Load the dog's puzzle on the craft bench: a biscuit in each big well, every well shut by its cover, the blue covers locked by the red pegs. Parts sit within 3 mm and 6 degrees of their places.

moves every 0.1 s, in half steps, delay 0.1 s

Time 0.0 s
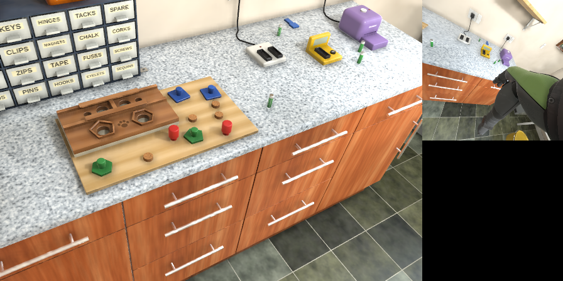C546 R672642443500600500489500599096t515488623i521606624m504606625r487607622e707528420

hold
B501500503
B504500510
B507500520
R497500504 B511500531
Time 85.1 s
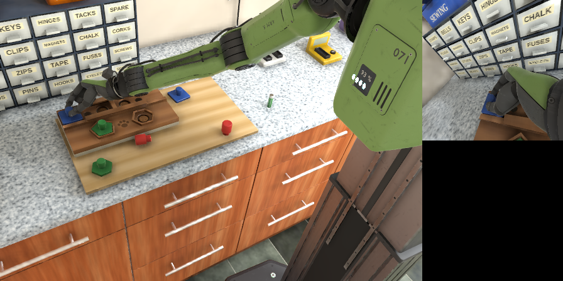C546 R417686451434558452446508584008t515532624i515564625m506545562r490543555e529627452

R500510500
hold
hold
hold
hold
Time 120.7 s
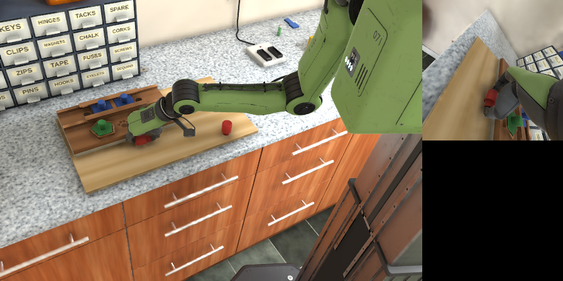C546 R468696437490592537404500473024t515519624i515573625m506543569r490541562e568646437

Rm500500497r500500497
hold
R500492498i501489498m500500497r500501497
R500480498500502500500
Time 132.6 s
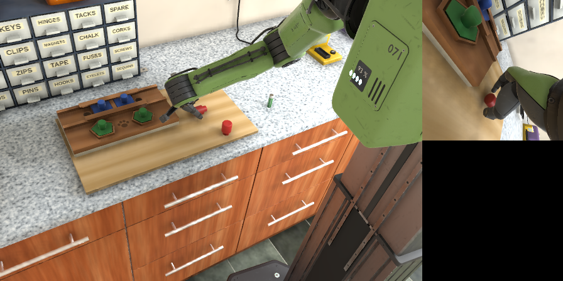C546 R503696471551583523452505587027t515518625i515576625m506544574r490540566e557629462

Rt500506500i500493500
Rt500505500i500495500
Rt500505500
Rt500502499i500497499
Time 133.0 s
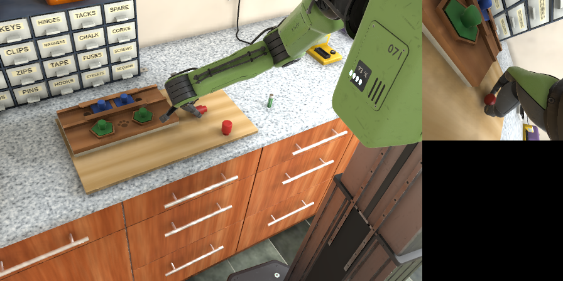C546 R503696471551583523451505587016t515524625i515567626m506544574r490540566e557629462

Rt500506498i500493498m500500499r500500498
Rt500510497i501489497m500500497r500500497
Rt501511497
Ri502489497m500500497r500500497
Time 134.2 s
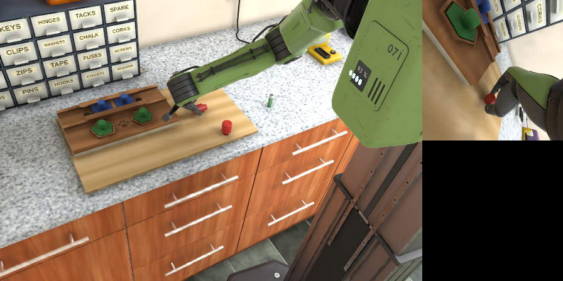C546 R503693471549583527447504584014t515526624i516565625m506544566r490541558e559627464

R507422495507486530500
R503422494506496536500m500501498r500501499
R499430496505502538500
R490438498503506537500
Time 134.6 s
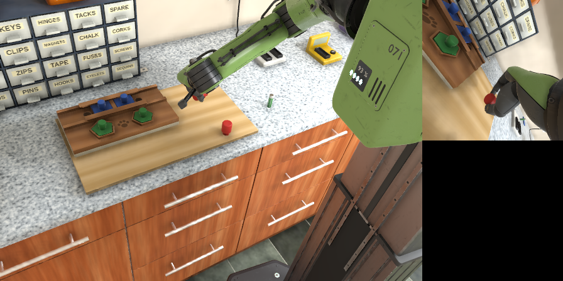C546 R504678471528589535438489578014t515526624i516565625m506544563r490542556e562613477

R484446501501508539500
R477452502497508538500
R471460503495506538500
R461470503491504539500
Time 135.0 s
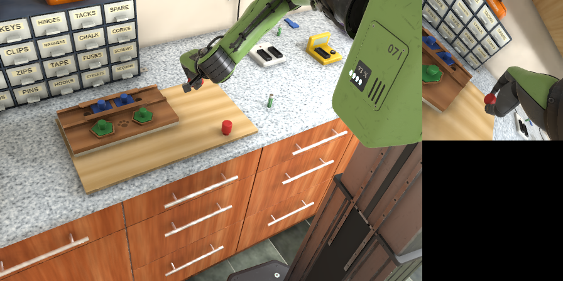C546 R500666471504594535447472580014t515526624i516565625m506545562r490543556e557599484

R451480503487502538500
R442492506484500534500
R433506508478496531500
R427518509473492526500
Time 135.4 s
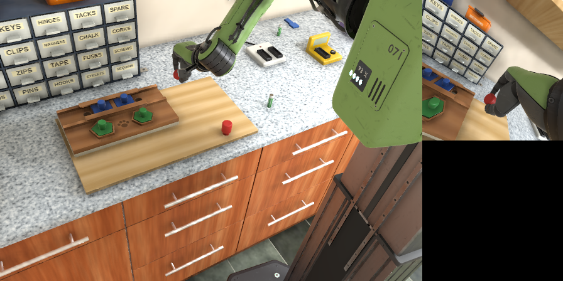C546 R489662471480594527457467584014t515526624i516565625m506545562r490543556e549588488

R423528511470488521500
R425532511469484515500
R431532510468482510500
R437528509469480505500
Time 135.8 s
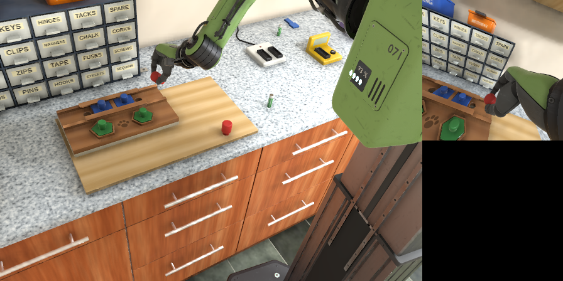C546 R473667473464593506455477586014t515526624i516565625m506545562r490543556e543582488

R446526508471478503500
R452522510471476501500
R460516509471476501500
R466510510474474499500
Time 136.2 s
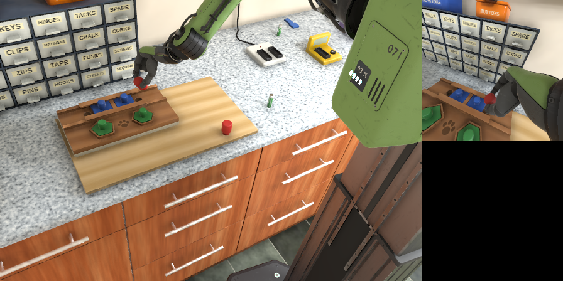C546 R461673474463591480442494581014t515526624i516565625m506545562r490543556e540580488

R472506509475472502500
R480504511475472504500
R492500511475474504500
R500496512475474506500
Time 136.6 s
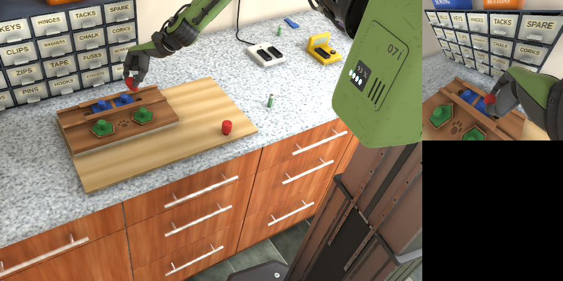C546 R456674475468584457428508569014t515526624i516565625m506545562r490543556e541581487

R506494513474472510500
R514498513475474516500
R520502512476478520500
R523512510477486524500
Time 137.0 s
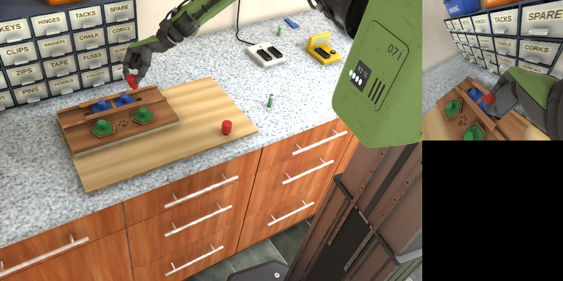C546 R457673477473573437415513552014t515526624i516565625m506545562r490543556e545588487

R517528507483496527500
R510538500488504524500
R503538496493508517500
R500528498498508512500
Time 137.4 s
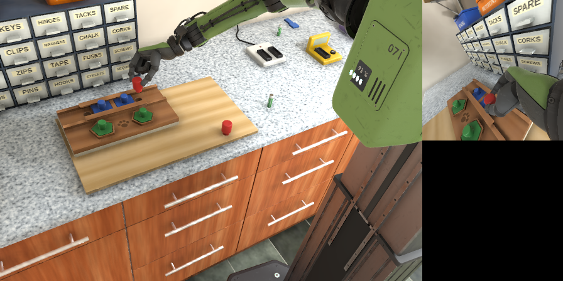C546 R460677479465559427411504546014t515526624i516565625m506545562r490543556e551604481

R500516498
R500506500
hold
R502500500
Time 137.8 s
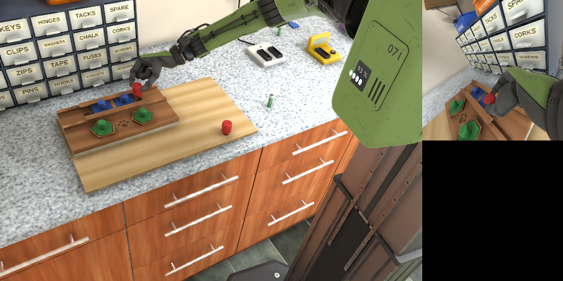C546 R460681478459556428413500549014t515526624i516565625m506545562r490543556e551610478

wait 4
R500500500
R500504498
R501508496502502500500
R501512496
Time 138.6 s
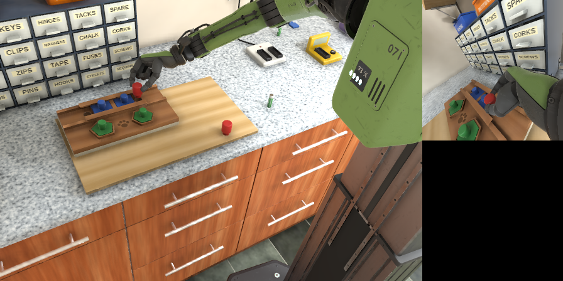C546 R460681478459556428413500549014t515526624i516565625m506545562r490543556e551610478

R500512498502504500500
R500512500
R500510500500504500500
R500510500
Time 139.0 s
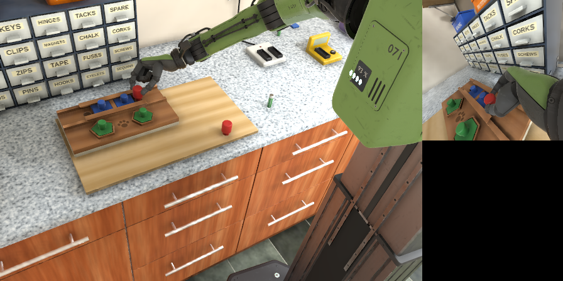C546 R460684478458557430414499551014t515526624i516565625m506545562r490543556e552612476

R500510500500504500500
R500510500
R500508500500504500500
R500508500
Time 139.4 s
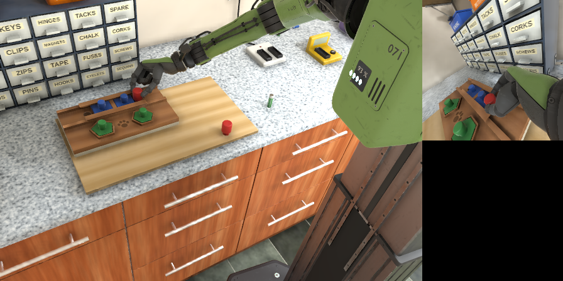C546 R460686478456557431415499553014t515526624i516565625m506545562r490543556e552614475

R500510498500504500500t502511497
R500508498
hold
hold
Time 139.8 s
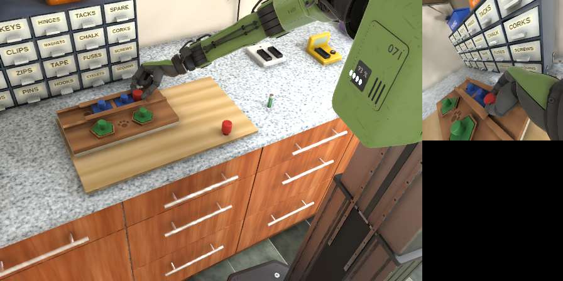C546 R460688478454557432417499555014t516526624i516565625m506545562r490543556e552616474

Rt501510498
Rt500505499i500495499
Rt500499500i500501500
Rt500499500i500502500
Rt500497500i500503500
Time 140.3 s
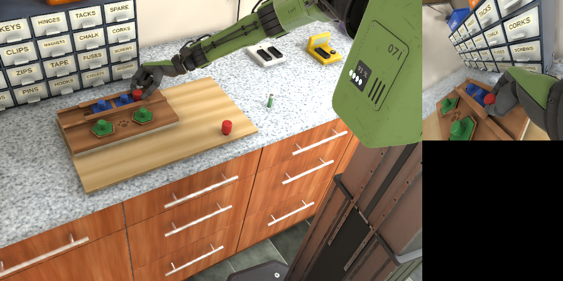C546 R460688478454557432417499555016t516526624i515567625m506545562r490543556e552616474

Rt500496500i500503500
Rt500494500i500504500m500499503r500499503
Rt499493500i500504500m500498507r500498506
Ri500504500m500498508r500497507
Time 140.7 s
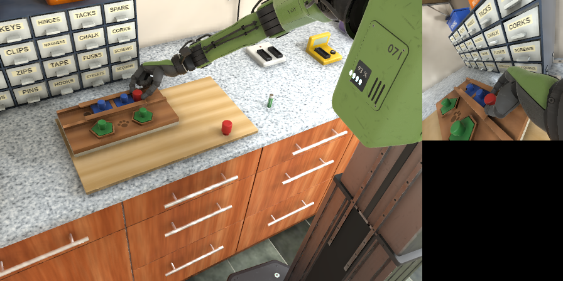C546 R460688478454557432417499555018t516524624i515570625m506544564r490542557e552615474

Rt499492501i500504500m500499507r500499506
Ri499504500m500501505r500500504
R504494501500498500500t498488501i499506500
R506482503500492500500t498487501m500501502
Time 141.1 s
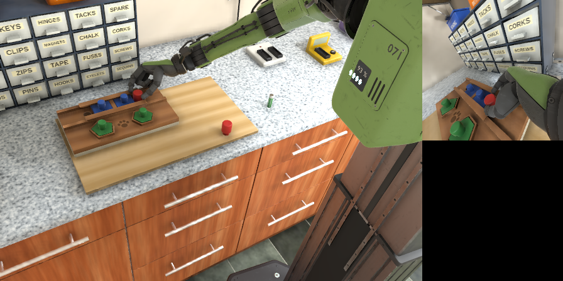C546 R460688478454557432417499555022t516522624i515574625m506543573r490540565e552615474

R516470503500484500500t499494500i500502500r500500501
R529466499500476500500t500503500i500499500
R546472492500470498500t501505500
R562480481500466498500t500505500i500498500
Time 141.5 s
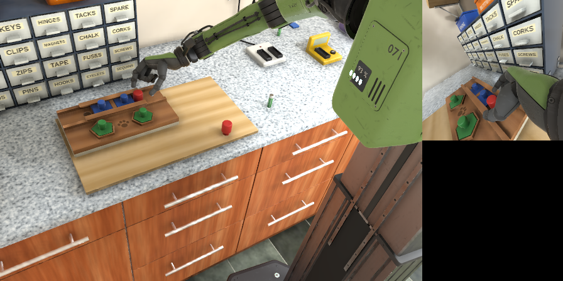C546 R465682478463557427410499544032t514514624i515577625m506544574r490541566e552611478

R576490471502462498500t500502500
R584496464502462498500t500501500
R589500459502462498500
R591500455502462498500
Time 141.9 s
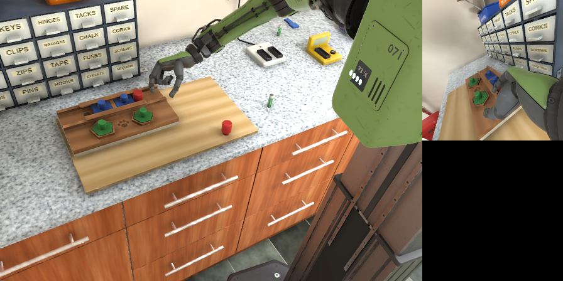C546 R481681472484559421402500520028t515517624i515576625m506544574r490541566e556604482

R594502454502464500500
R596502454500466500500
R591502457500470500500
R582500462500474500500
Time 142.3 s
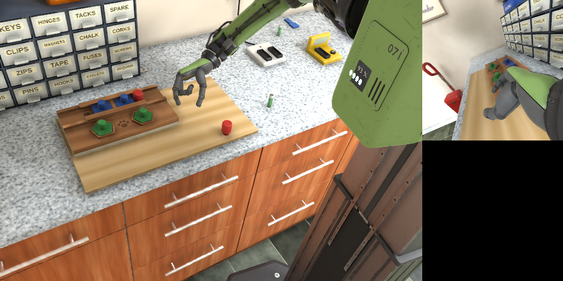C546 R501682463504560420400500495028t515517624i515576625m506544574r490541566e562599485

R563500469500480500500
R542500479500486500500
R524498488
R513498494
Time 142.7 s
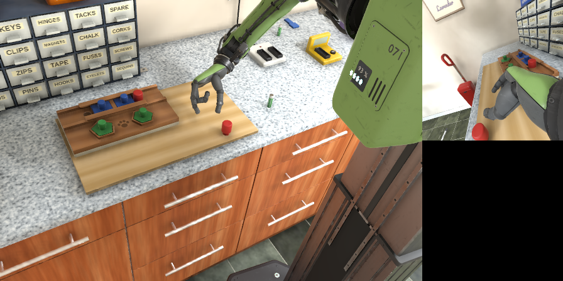C546 R513682458513560421401500483028t515517624i515576625m506544574r490541566e565595487

R505500497500498498500
R502500498
hold
hold
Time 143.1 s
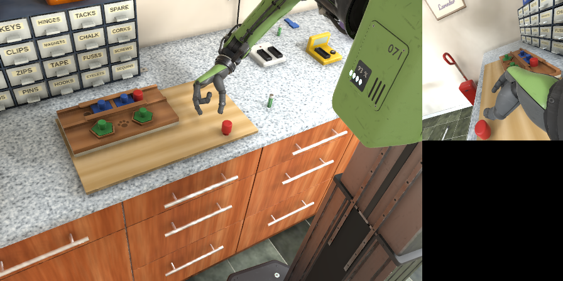C546 R514682457515560422402500482028t515517624i515576625m506544574r490541566e566594487

hold
R513500498500498500500
R529502499500496502500
R547510496
R560518495500502500500
R553526489500510498500
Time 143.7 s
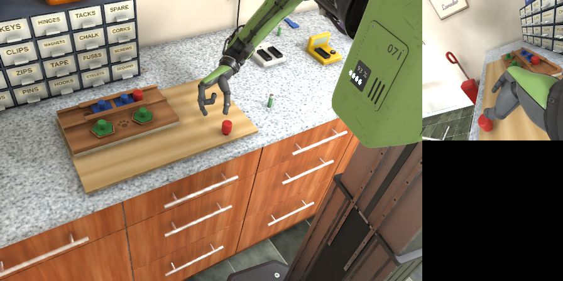C546 R519683457516560422402499480028t515517624i515576625m506544574r490541566e568594487

R537532488500516500500
R518530489500516500500
R505522493500512500500
R499512496500506500500
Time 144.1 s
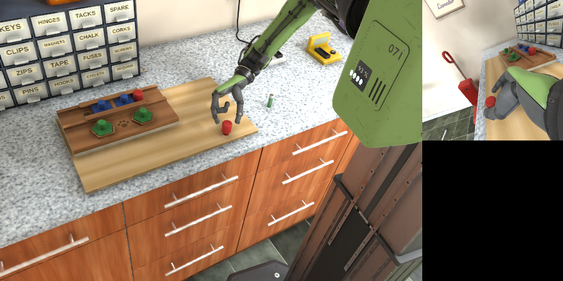C546 R528689455509560420401500489028t515517624i515576625m506544574r490541566e577599484

R498506498
hold
R500500500500500500500
Rt500504500i500496500
Rt500511500i500489500
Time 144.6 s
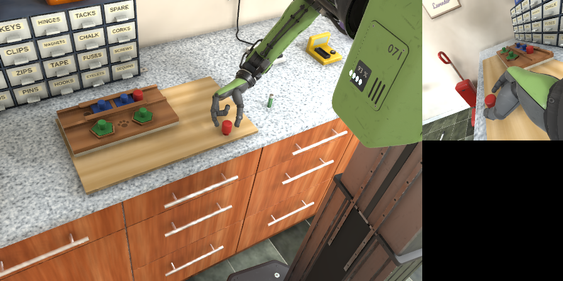C546 R527690454506560420400500492028t515517624i515576625m506544574r490541566e578600483

Rt501504500i501496500
Rt500502500i500498500
Rt500500499i500499500
Rt500506499i500494499m500500499r500500499
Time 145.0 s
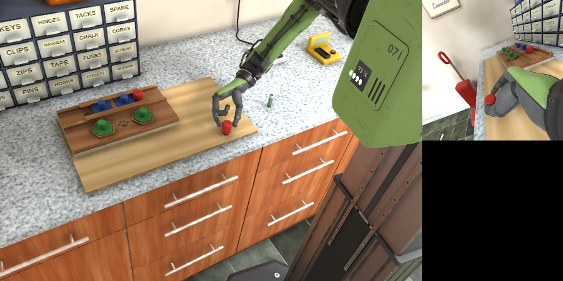C546 R527690454506560420400500492019t515524625i515570625m506544574r490541566e578600483

Rt500503500i500497500m500500501r501500500
Rt500503500i500497500m500500501
Rt500501500m499500500
Rt501506498i501493498m500500497r500500498
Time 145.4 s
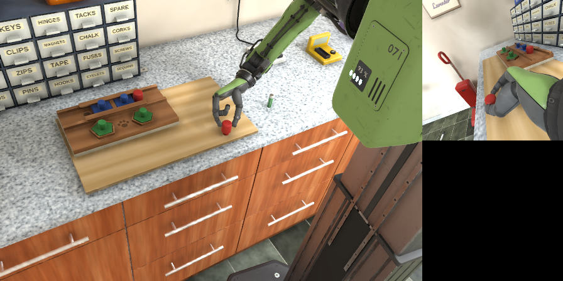C546 R527690454506560420400500492015t515526624i515567625m506544574r490541566e578600483

Rt501510497i502490497r499500497
Rm500500497
Rt501511498i501490498m500500497r500500497
Rm500500497r500500497
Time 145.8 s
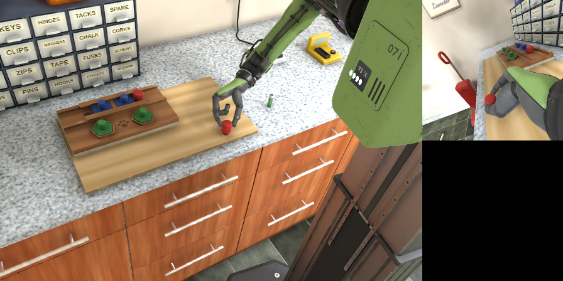C546 R527690454506560420400500492013t515527624i516566625m506544571r490541563e578600483

Rm500500497
Rm500500497r500501497
R500492498500496500500
R498482500500490500500i501490497m500500497r500501497
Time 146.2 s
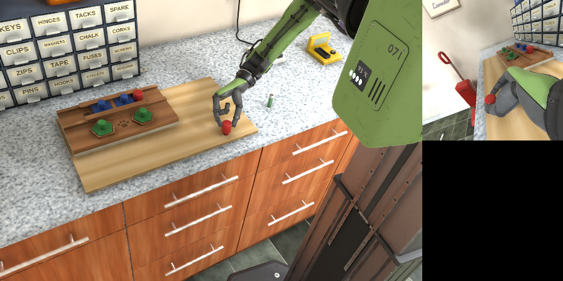C546 R527690454506560420400500492013t515527624i515566625m506544567r490541560e578600483

R487470506500482500500
R473460513500478500500
R450456530500482500500m500501498r500501498
R431456543500488500500
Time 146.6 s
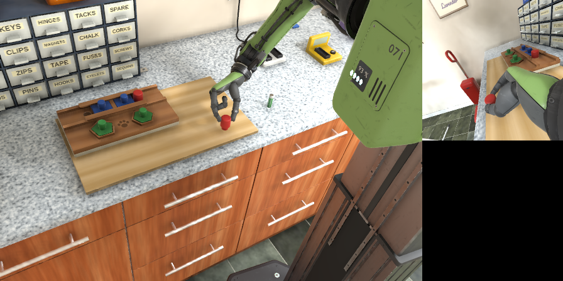C546 R524684456516560422402500480013t515527624i515566625m506544565r490542557e569594487

R429464546500498500500
R440474538500504500500
R463486524
R479492513500504500500
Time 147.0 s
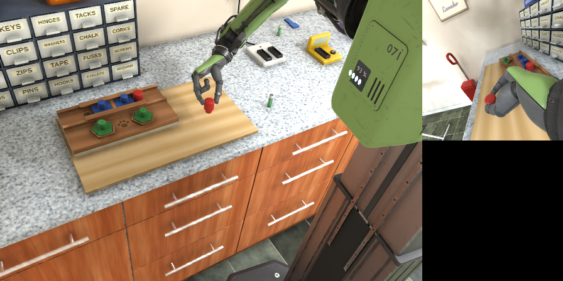C546 R512678464518560422403500478014t515527624i515566625m506545563r490543555e561592488

hold
hold
R500500500
hold
B500500501
